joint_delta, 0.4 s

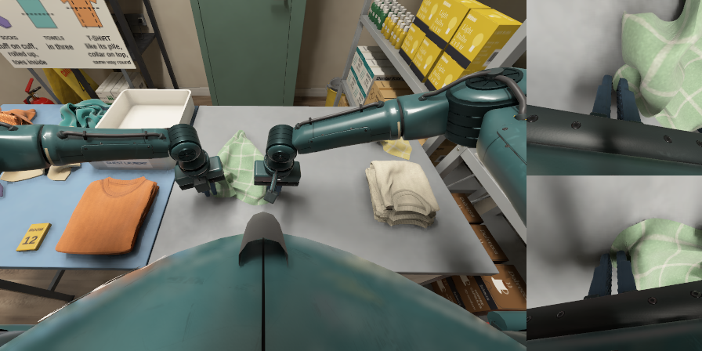R joints 86 17 -115 94 78 -61 -98, 439 -28 834, 10 5 -99, -1 100 5, 9. L joints 78 40 -104 103 71 -66 -97, 439 151 834, 9 -5 -99, 25 -96 7, 9. Torso joints 428. Base. Head 0 53. Camera 103 0 1348, 61 0 -79, 0 -100 0

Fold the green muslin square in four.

R498498496498497499501496 L499496498494503495498496 B500500500
